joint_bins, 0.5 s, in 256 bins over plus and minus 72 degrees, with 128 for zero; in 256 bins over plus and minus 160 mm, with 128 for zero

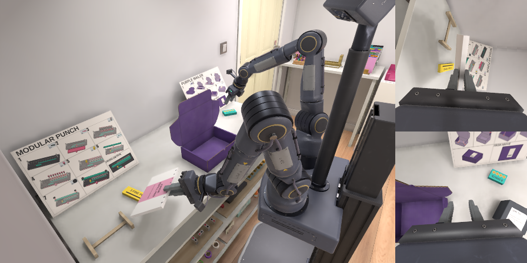R joints -49 18 -57 106 -13 33 11, 510 -275 1044, 47 -10 -87, -18 -98 1, 36. L joints 48 13 14 144 -10 -54 68, 418 399 986, 88 33 -34, 34 6 94, 13. Torso joints 510. Base. Camera -8 797 1594, 49 -69 -54, -84 -54 -6

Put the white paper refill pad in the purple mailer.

128 128 128 128 128 128 128 85 103 130 137 128 159 138 104 24 128 128 128 128
